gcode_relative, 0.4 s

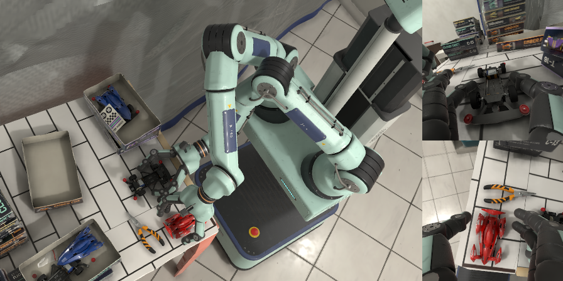R 592 65 61, 43 -2 -90, 11 -99 7, 87, tips 0 -56 177, 15 54 178, -15 54 179. L 575 -121 19, 98 -1 -21, -4 -99 -15, 94, tips 0 47 178, 15 -93 177, -15 -46 178. Camera 978 395 1547, -38 -31 -87, -83 52 17

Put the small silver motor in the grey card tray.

T1 G91 G1 X0.4 Y-0.3 Z36.6 A0.1 B-0.2 C0.0 S88.5
T2 G91 G1 X0.0 Y0.0 Z0.0 A0.0 B0.0 C0.0 S78.6
